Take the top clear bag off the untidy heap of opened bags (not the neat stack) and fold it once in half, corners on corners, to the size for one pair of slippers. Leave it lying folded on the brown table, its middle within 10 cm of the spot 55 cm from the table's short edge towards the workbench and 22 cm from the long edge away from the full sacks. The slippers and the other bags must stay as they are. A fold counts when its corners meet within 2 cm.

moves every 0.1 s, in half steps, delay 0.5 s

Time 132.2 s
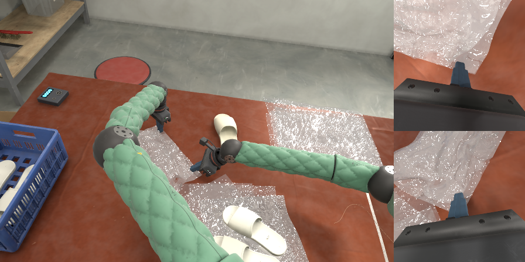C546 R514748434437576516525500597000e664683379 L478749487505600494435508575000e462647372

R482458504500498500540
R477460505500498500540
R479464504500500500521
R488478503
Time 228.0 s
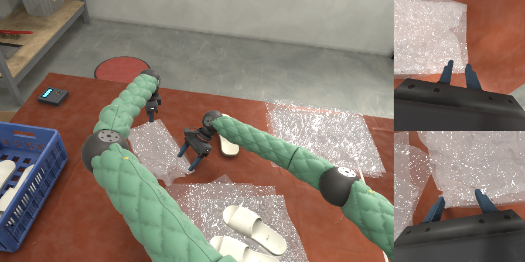C546 R506748442453582467442499581072e624681373 L466736493497600504477495597030e457647368

L495506496499556503500
L492506495499556503505
L492504495498556501500e519518512
L494504494498556501506e520518518
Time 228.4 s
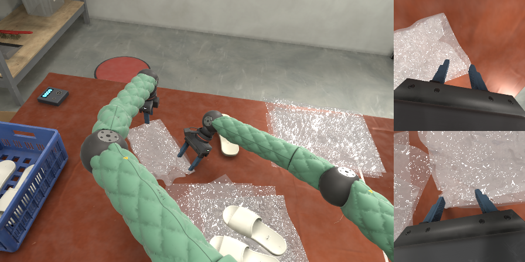C546 R506748442453581466441499581071e623681373 L464735493497600504520497598046e456646367

L495502496499556503500e519520516
L495504496501552502500
L495500496500532500500
L498498497500510500500
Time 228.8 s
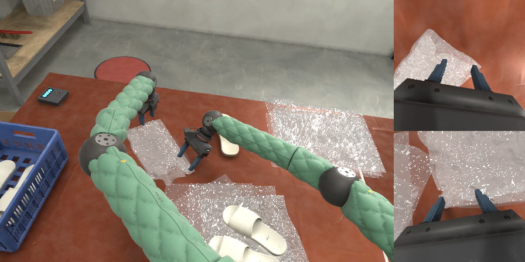C546 R506748442453581467441499581072e623681373 L462737492497600504560498580057e455649366

hold
hold
hold
hold
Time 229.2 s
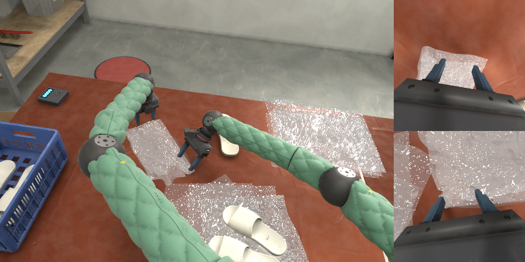C546 R506748442453581466441499581072e623681373 L461739492498600505587499549063e455649366

hold
L502496496
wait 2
L502496499
hold
L501504497500500500504
L501518497
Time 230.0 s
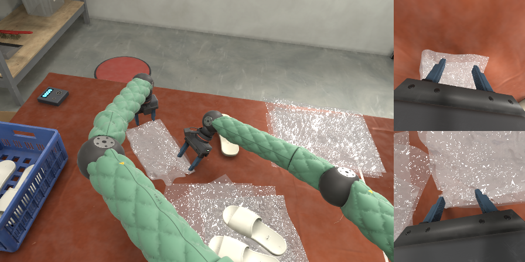C546 R506748442453581467441499581072e623681373 L460739491499600505589499545063e454650366

L503530498500502500504
L503532498
L501526497502500499500
L501516497
L501508497
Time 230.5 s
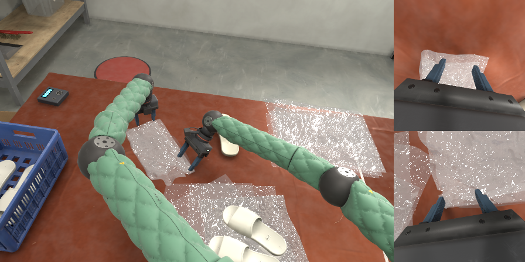C546 R506748442453581467441499581072e623681373 L460740492499600505589499545066e455650366

L503506498
L503504498500500500506
L504504500500498500500
L508504502500496500512e531514523
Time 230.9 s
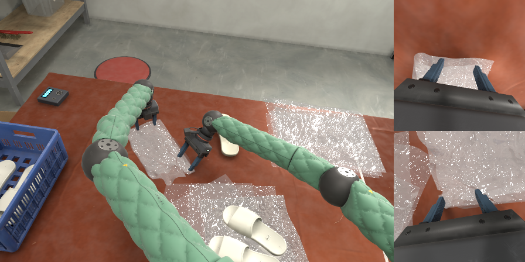C546 R506748442453581466441499581071e623681373 L461748492499600505590499545070e456654367

L508504502
L509504504502498499518
R503504493 L508504502502496499500
L508504502500496500515
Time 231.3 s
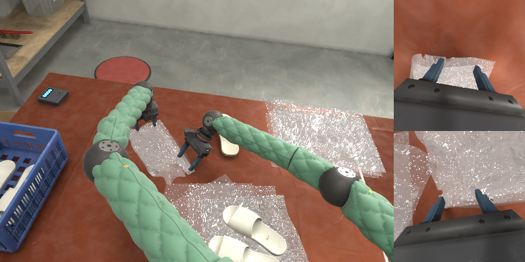C546 R506748442453581467441499581072e623681373 L461749492499600505589499545070e456655367

L506504501500496500500
R504504495 L508504502502496499506
L508504502502496499500
L507504500502498499497
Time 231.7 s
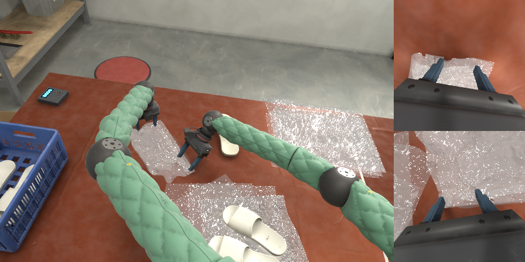C546 R506748442453581467441499581072e623681373 L462749492499600505589499546079e458655368

R503504493
hold
L506504499501498497496
L506504499501498497509
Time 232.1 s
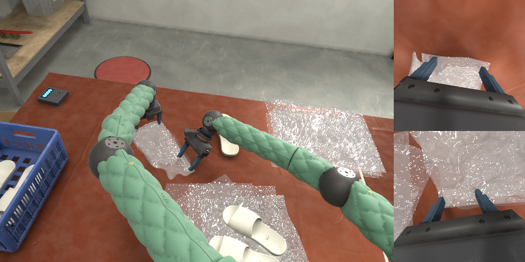C546 R507748442453581467442499581072e623681373 L463749494498600505587499549101e459655369

hold
hold
hold
hold
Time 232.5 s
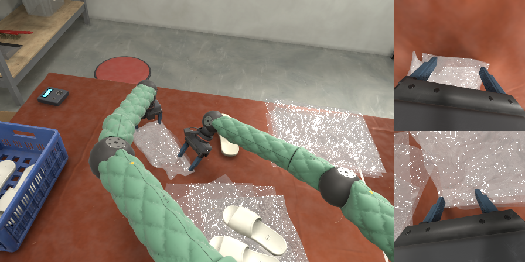C546 R507748442453581467442499581072e623681373 L463749494498600505587500550100e460655370

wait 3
L502484496
L502466496
L501450497502500499500
L502450499
R504504495 L502468496
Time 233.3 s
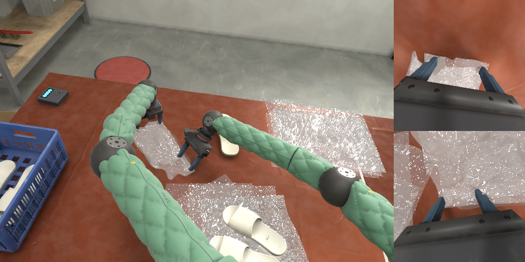C546 R507748441453581467442499581072e623681373 L463749494498600504587499550099e460655370

hold
hold
hold
L502494499
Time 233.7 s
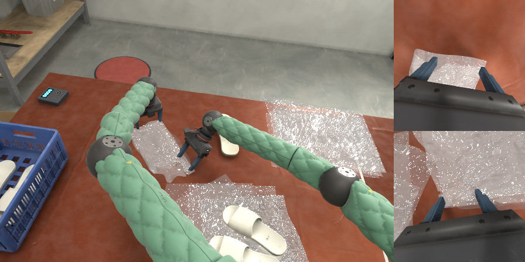C546 R506748442453581467442499581072e624681373 L463744494499600505587499550099e458652368

hold
hold
L501496497
L501500497500502500496
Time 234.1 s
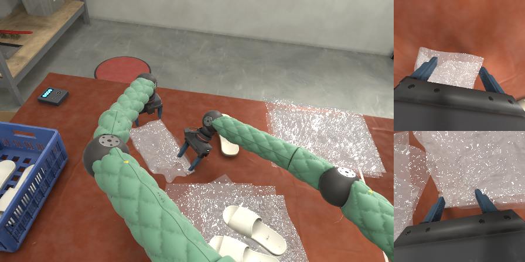C546 R506748442453581467441499581071e623681373 L464740494499600505587499550099e457651368

R503504493 L501506497500506500500
L502510499500510500495
L503512498500512500500
L502512496500512500496e527518521
L502512496501510502500
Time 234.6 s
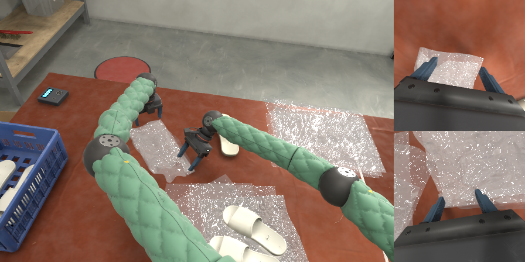C546 R507748442453581467441499581071e623681373 L464740494499600505587499550099e457651368

L503512498501508502500
L501518497
L501518497
L501512497
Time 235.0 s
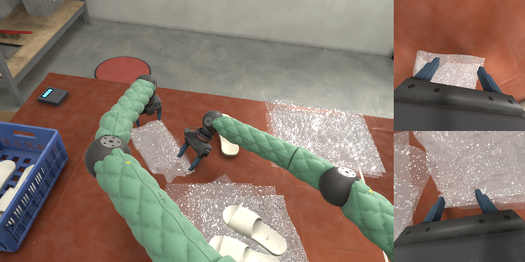C546 R506748442453581467442499581072e624681373 L464743494499600505590498544090e458653368

L502504499
L501502497
L502504496
hold
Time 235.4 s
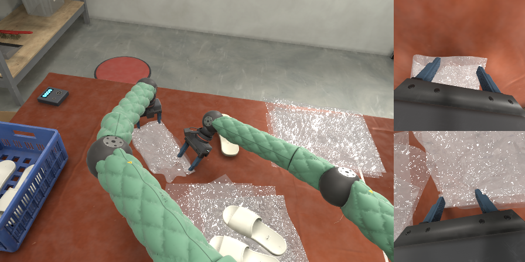C546 R506748442453582467442499581072e624681373 L464747494499600505592499539086e459654369

L501504497
hold
hold
hold
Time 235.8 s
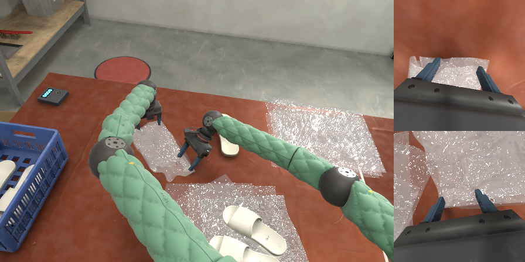C546 R507748441453582467442499581072e624681373 L464749494499600505592499539086e459655369

L501504497500500500503
L502504499500498500500
L503504501502494499504
L503504501502492499500
L501506502500492500500
L503506501500492500500
L503504501502492499505
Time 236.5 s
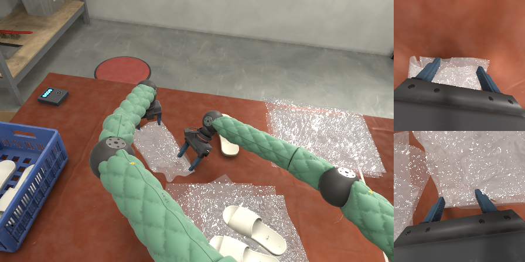C546 R507748441453582467442499581072e623681373 L464749494499600505592499539086e460655370

L502504503502490499500
L501506502502490499500
L504506502502492499500
L506506501502492499504
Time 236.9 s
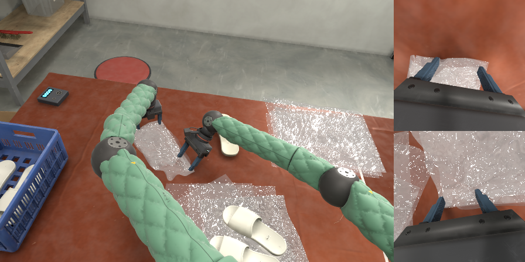C546 R507748441453582467442499581072e623681373 L464749495498600504590500543091e461655371

L506504501502492499500
L503504501502492499500
hold
hold
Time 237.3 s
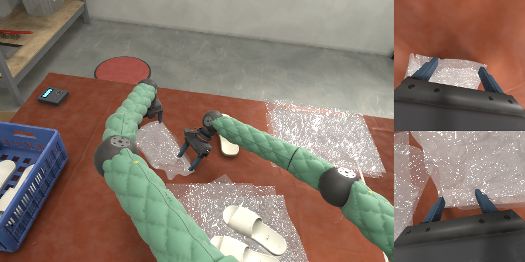C546 R506748442453581467442499581072e623681373 L464749496498600504587500549096e462656371

hold
hold
hold
hold
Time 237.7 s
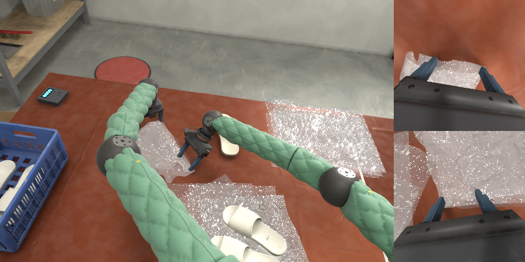C546 R506748442453581467442499581072e623681373 L464749497497600504584500554100e463656372

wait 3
L501464497
L500428493502502496497e496478500
L503432482504512495500
L510460470506524494497
L511476468506530494500
L511480468506532494496
L513480468506532491500
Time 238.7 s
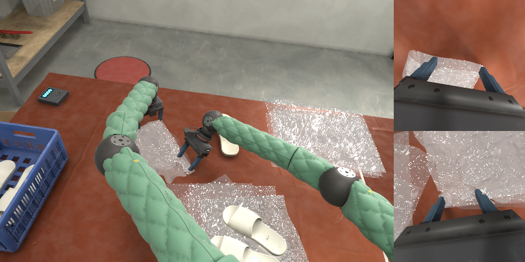C546 R506748442453581467442499581071e623681373 L464745497498600504584499554100e462655372

R504504495 L513478468506532491497
L512480467506532494500e483504484
L512480467506532494497e485502488
L513478468505532492500
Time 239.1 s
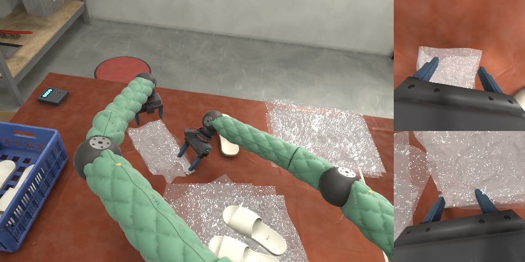C546 R506748442453582467442499581072e624681373 L466737491503600508592494538090e453649364

L512478467505532492496
L512480467506532494500
L512482467507530493497
L516486465509530495500
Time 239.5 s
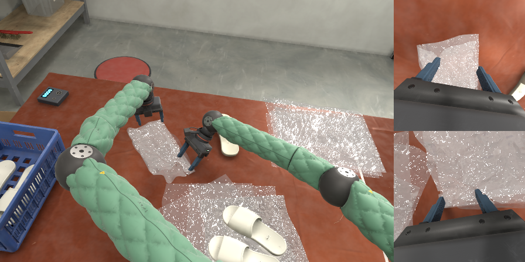C546 R506748442453581467441499581071e623681373 L468733484511599511598488513084e445648356

L521492461511528495497
L522494459512528497500
L522494456514528496496e481504472
L523494458514528496500
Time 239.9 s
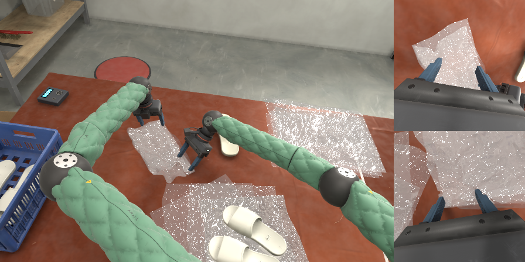C546 R506748442453581467442499581071e624681373 L471729477518597513598483488077e439647349

L522496459512528497497
L522496459512528497500
L522494459514528496497
L520494457514528496500
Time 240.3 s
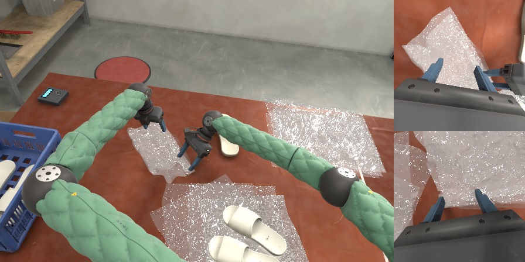C546 R506748442453581467442499581071e624681373 L475728469524596516592483465070e432648340

L522494456514528496496
L523494458514528496500
L523498458512528497500
L526506454513526499500
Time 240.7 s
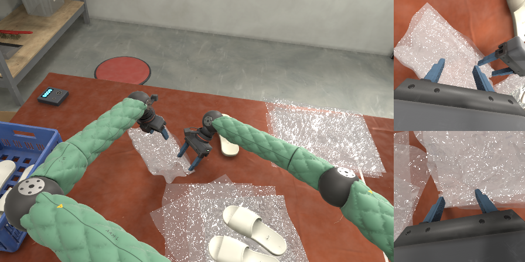C546 R507748442453581466441499581071e623681373 L480727460530593521582486444064e427648332

L527514453513522499500
L529518452513520499500
L528516457511518498500
L518508472506510499500
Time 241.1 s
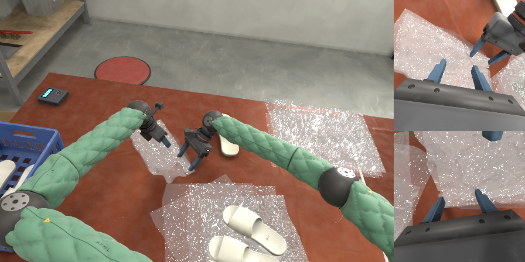C546 R507748442453581467441499581071e623681373 L485727451537590523568491427060e422649323

L507502489
hold
hold
hold
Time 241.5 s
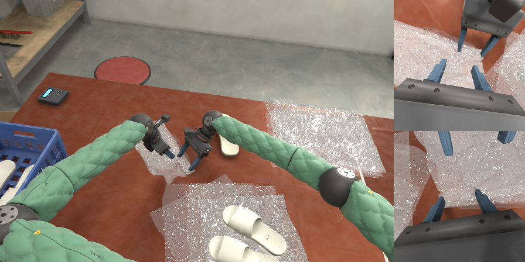C546 R507748442453581467441499581071e623681373 L491731441541587526554499416060e419650315

hold
hold
hold
L502496499
L502508496
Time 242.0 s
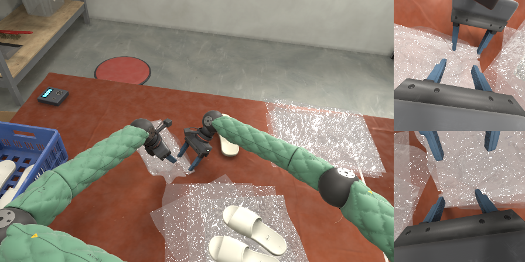C546 R507748442453581467441499581071e623681373 L492732439543587526552500415060e418650313

L503532489
L498550482
L489552478
L479544478e500508500
L474532481e500504500
L473518483e499500498
L476510484e499504494
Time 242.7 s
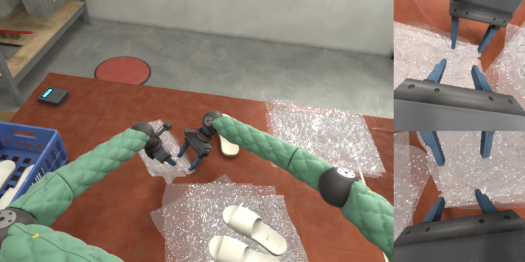C546 R507748442453581467441499581071e623681373 L492737438543587526552500415060e418651313

L478502483e498506492
L478500483e498504492
L476498484e498500497
L474500485
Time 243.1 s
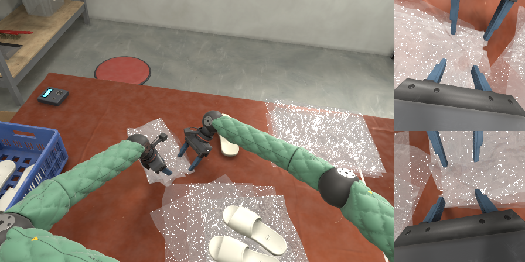C546 R507748442453581467441499581071e623681373 L487747434543587526552500415060e418652311

L478498488
hold
L494498494499500503500
hold
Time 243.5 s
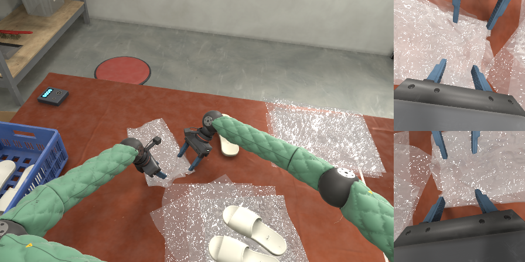C546 R507748442453581467441499581071e623681373 L482748430543587526552500415060e416652307

hold
hold
hold
R504504495
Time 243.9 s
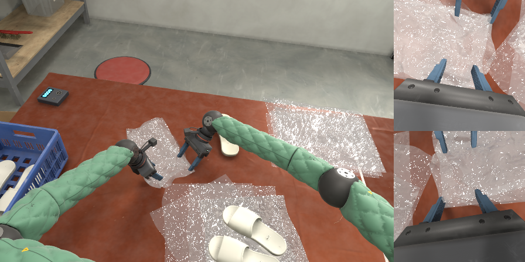C546 R506748441453581466441499581071e623681373 L479748429543586526552500414060e415651304

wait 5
L496476498
L493454497
L490442504
L490444511
L491444515
L490448513
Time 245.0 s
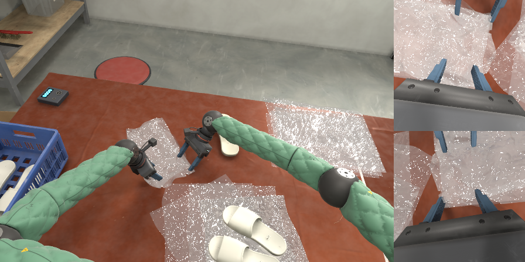C546 R506748441453581466441499581071e623681373 L479748429543587526552500414060e415651304

L493468507
L498488501
hold
hold
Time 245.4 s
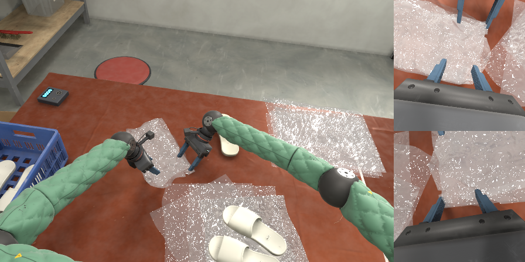C546 R506748441453581467441499581071e623681373 L476737430542587526552500414060e414649301

hold
hold
hold
L502498499
hold
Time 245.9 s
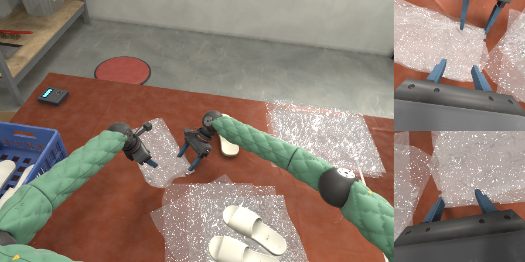C546 R506748441453581466441499581071e623681373 L475731432542587526552500414060e414649301

L502496499
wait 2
L496494528493486504503
L491490557485472507504
L490488567484468508500
R505504497 L488488564485468509500
R504504495 L486486565483468510500e535498584
L486486565483468510504
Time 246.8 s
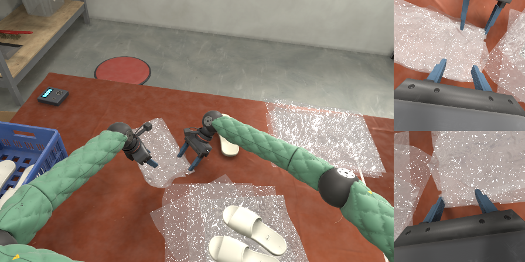C546 R506748441453581466441499581071e623681373 L475731432542587526552500414060e414649301

L489486566485468509500
L489490563485468509500
L492494564486468511500
L494500562487468510505
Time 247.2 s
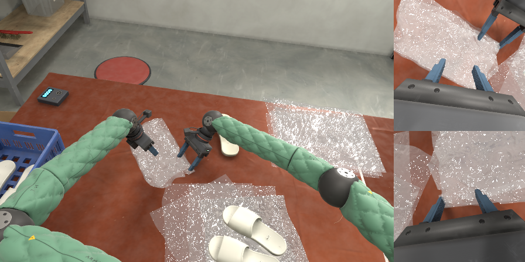C546 R506748442453581466441499581071e623681373 L472729446532592524570494429064e419650314

L493504561489466509500e556504583
L493506561491466508500e559502581
L494504560492468510500
L493506558490468511504
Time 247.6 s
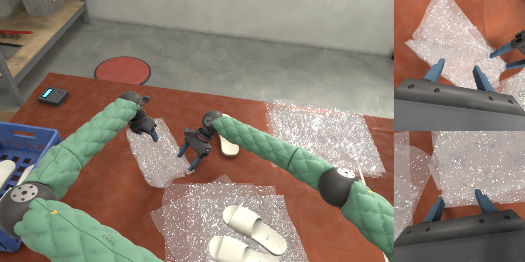C546 R506748441453581466441499581071e623681373 L468728460521596517586491449068e426648330

L493506558489468509500
L496504554491470508500
L498502532494482506500
hold
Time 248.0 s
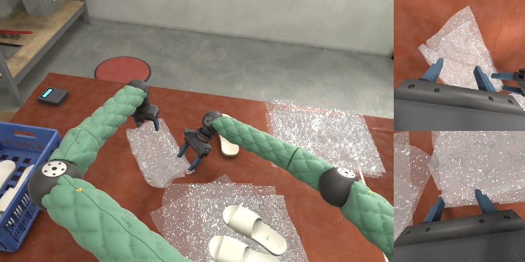C546 R506748441453581466441499581071e623681373 L466729474511599512596492473073e436648345

hold
L500494496
R504504495
hold
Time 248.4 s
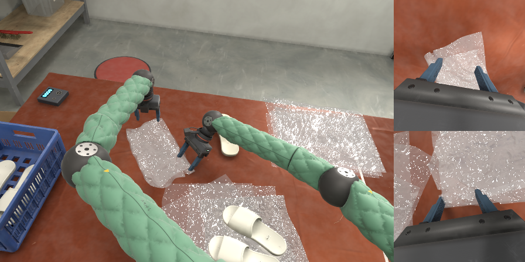C546 R506748441453581466441499581071e623681373 L465731488503600505600497497077e449649360

hold
hold
L501496497
hold
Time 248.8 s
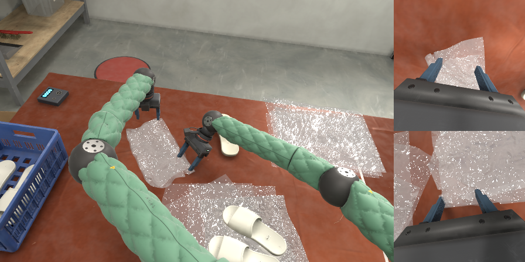C546 R506748441453581466441499581071e623681373 L464731489502600505600498500077e450649362

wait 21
L502516503500492500500
L502538511500482500497e539526533
L501546513501474502500
L500540512501470502500
L500538507500472500500
L500534507500476500503
L502528503501484502500
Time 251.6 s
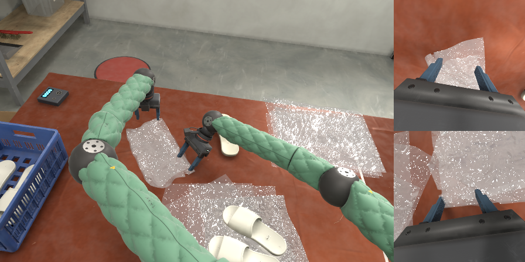C546 R506748441453581467441499581071e623681373 L464733489502600505600498502077e451650362

L503520501501490502500
L502514499
L502510499
L501506497
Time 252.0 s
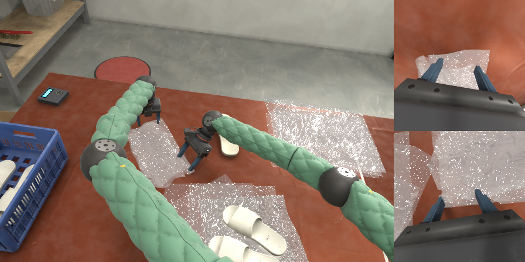C546 R506748441453581466441499581071e623681373 L464743492500600505597498523074e456654366

hold
hold
hold
hold
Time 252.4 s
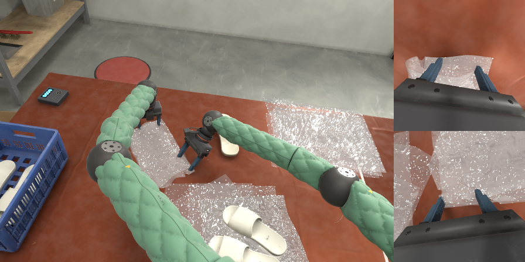C546 R506748441453581466441499581071e623681373 L464749493500600505595499532077e458657368

L504482500501500497504
L504464500502502499506e512496512
L506468494502514499500e508492505
L507482489502528499509
L507494484500534500500
